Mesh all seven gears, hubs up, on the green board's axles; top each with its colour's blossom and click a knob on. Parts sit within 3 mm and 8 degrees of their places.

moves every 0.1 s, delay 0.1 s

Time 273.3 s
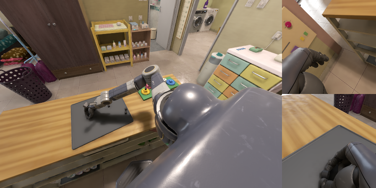C548 R405649326468584456419500559007t515532624i516563625m507545563r490543556l478542551e514575346 L375635196500600500598500482096t515512623i521394624m504394625r487393622l472396602e458634189 E450548

Ri499504500m500499507r500498506l501498505
Rm500499508r500500505l500498504
Rm500499508r500499503l501499506
Rm500499504r500500502
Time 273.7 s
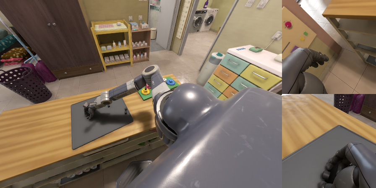C548 R405649326468584456419500559015t515526624i515568625m507544569r490541561l478540554e514575346 L375635196500600499598500482096t515512623i521394624m504394625r487393622l472396602e458634189 E450548

Rm500500502r500500502l501499504
Rm500500502r500500502l500500502
Rr500500502
Rr500500502l500500501
Rr500500502
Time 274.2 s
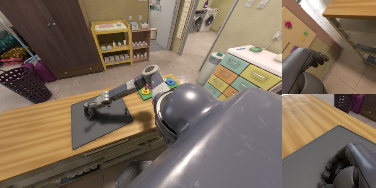C548 R405649326468584456419500559015t515525624i515568625m507543574r490541564l478539559e514575346 L375635196500600499598500482096t515512623i521394624m504394625r487393622l472396602e458634189 E450548

R500499498503500498500
R500498497508500494500r500499501
R499497497512500491500
R498497497515500490500
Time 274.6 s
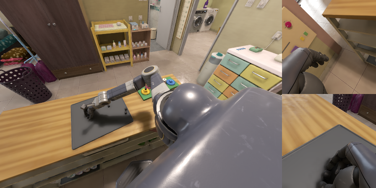C548 R405648326473589463419500559016t516525624i515569625m507543574r490540566l479539560e513576345 L375635195500600499598500482096t515512623i521394624m504394625r487393622l472396602e458634189 E450548

R498497497516500489500e476486498
R499497497516501489500
R499497497516500489500
R499497496515500488500
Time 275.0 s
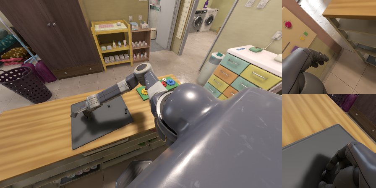C548 R405648326488598485420500560016t516525624i515569625m507543574r490540566l479539560e504571344 L375635196500600499598500482096t515512623i521394624m504394625r487393622l472396602e458634189 E450548

R498498496515500488500e466485489
R498499496515500489500e465487486
R499499497516500489500e467491484
R499500497516500488500
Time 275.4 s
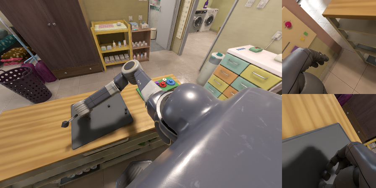C548 R405647325506600508420500560016t516525624i515569625m507543574r490540566l479539560e490566340 L375635196500600500598500482096t515512623i521394624m504394625r487393622l472396602e458634189 E450548

R499501497516500488500
R499502497515500489500e469497478
R499502497515500489500
R499501497516500489500
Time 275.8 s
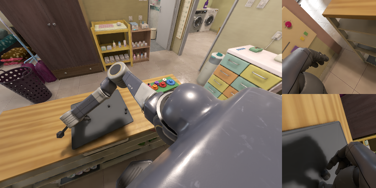C548 R404648325523592531420500560016t516525624i515569625m507543574r490540566l479539560e476563331 L375635195500600499598500482096t515512623i521394624m504394625r487393622l472396602e458634189 E450548

R499502497516500488500
R499503497515500488500
R500502497514500490500
R500502498512500492500e483506475
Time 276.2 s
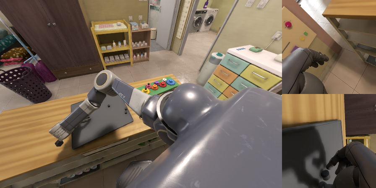C548 R404648325538577551420500560016t516525624i515569625m507543574r490540566l479539560e465566320 L375635196500600500598500482096t515512623i521394624m504394625r487393622l472396602e458634188 E450548

R501501499508500494500
hold
hold
hold
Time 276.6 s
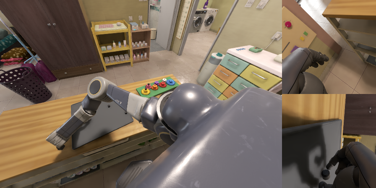C548 R404649325543569558420500560016t516525624i515569625m507543574r490540566l479539560e460568313 L375636196500600500598500482096t515512623i521394624m504394625r487393622l472396602e459634190 E450548

hold
hold
R500500501t499505500i500495500
hold
R501500501i501495500
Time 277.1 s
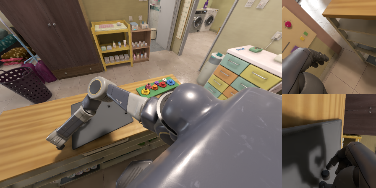C548 R404649325543569558420500560013t515527624i515566625m507543574r490540566l479539560e460568313 L375636196500600500598500482096t515512623i521394624m504394625r487393622l472396602e459634190 E450548

Rt500504500i501495500
Rt500504500i500495500
Rt500504500i500495500
Rt500501499i500498499
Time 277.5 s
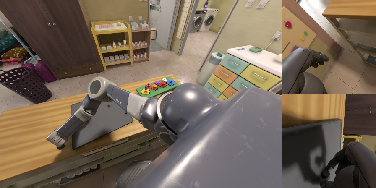C548 R404649325543569558420500560006t515531625i515562626m507543574r490540566l479539560e460568313 L375636196500600500598500482096t515512623i521394624m504394625r487393622l472396602e459634190 E450548

Rt501505498i501494498m500500498r500500499l500500499
Rt501508497i501492497m500500497r500500497l501500497
Rt501509498m500500497
Ri501492497m500500497r500500497l501501497
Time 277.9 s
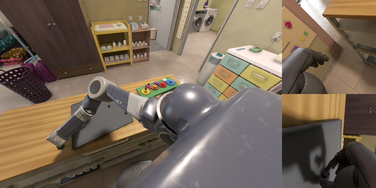C548 R404649325543569558420500560004t515532624i516560625m507543572r490540564l479539558e460568313 L375636196500600500598500482096t515512623i521394624m504394625r487393622l472396602e459634190 E450548

Rm500500497r500500497l501500497
Rm500500497
Rt501509498i501492498m500500497r500500497l500500498
Rt501509497m500500497r500500497l500500498
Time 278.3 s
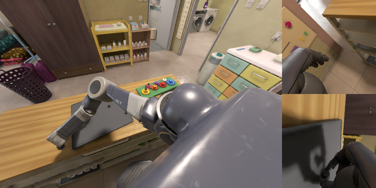C548 R404649325543569558420500560004t515532624i516560625m507543569r490540561l479539555e460568313 L375636196500600500598500482096t515512623i521394624m504394625r487393622l472396602e459634190 E450548

R501499500m500500497l500500498
R501495500499500501500m500500497r500501498l500501498
R502491501497500503500i502491497m500500497
R502492502492500507500
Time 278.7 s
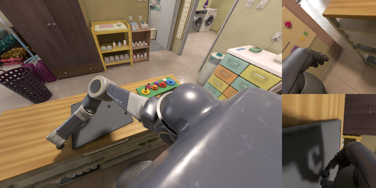C548 R404648325542571557420500560004t515533624i516560625m507544565r491540558l479540552e461568313 L375636196500600500598500482096t515512623i521394624m504394625r487393622l472396602e459634190 E450548

R502495502488501510500m500501498r499501499l500501499
R503497502486501511500
R503498502486501511500
R503498502486501511500r500502499l500501499e522494523
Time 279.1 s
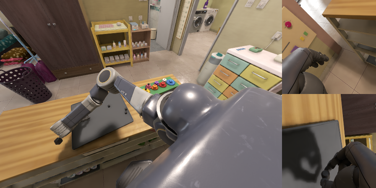C548 R404647325532585543420499560005t515533624i516560625m507545563r490541557l478541551e467565323 L375636196500600500598500482096t515512623i521394624m504394625r487393622l472396602e458634190 E450548

R503498502486501512500
R503498502486501512500
R503498502486501511500
R503499502486501511500
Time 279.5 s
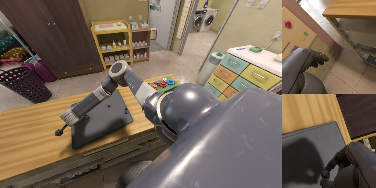C548 R404646326516596523421498562005t515533624i516560625m507545563r490543556l478542551e478563333 L375635196500600500598500482096t515512623i521394624m504394625r487393622l472396602e458634188 E450548

R503499503486501512500e527505516
R503500502486501511500
R503500502486501511500
R503500502486501512500
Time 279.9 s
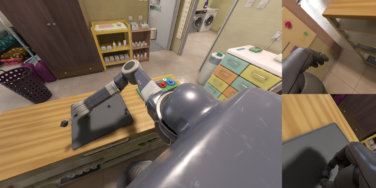C548 R405647326500600502423499563005t515533624i516560625m507545563r490543556l478542551e490565340 L375636196500600500598500482096t515512623i521394624m504394625r487393622l472396602e458634189 E450548

R503500502486501512500e530511510
R503500502486501511500
R503500502486501511500
R503500502486501511500
